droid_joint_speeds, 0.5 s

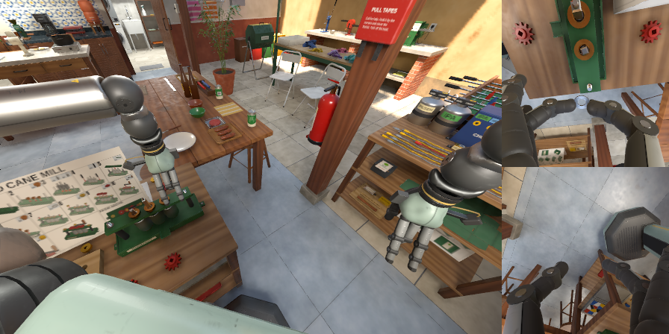R joints 133 62 -127 128 -79 16 -19, 415 -318 231, 1 1 -100, -99 17 0, 46, tips 0 -33 145, 23 100 131, 0 31 147, -23 101 131. L joints 129 67 -125 119 -83 13 -8, 438 366 219, 1 -1 -100, 84 54 0, 12, tips 0 11 129, 23 -82 143, 0 -19 131, -23 -82 143. Torso joints 749. Base. Camera 133 16 677, 68 15 -72, 22 -98 0

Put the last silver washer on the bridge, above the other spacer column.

[0.00, 0.00, 0.00, 0.00, 0.00, 0.00, 0.00, 0.64, 0.000, 0.000, 0.000, 0.000, 0.000, 0.000, 0.000, 0.000, 0.000, 0.000, 0.000, 0.000, 0.00, 0.00, 0.00, 0.00, 0.00, 0.00, 0.00, 1.00, 0.000, 0.000, 0.000, 0.000, 0.000, 0.000, 0.000, 0.000, 0.000, 0.000, 0.000, 0.000, 0.000, 0.002, -0.009, -0.106]
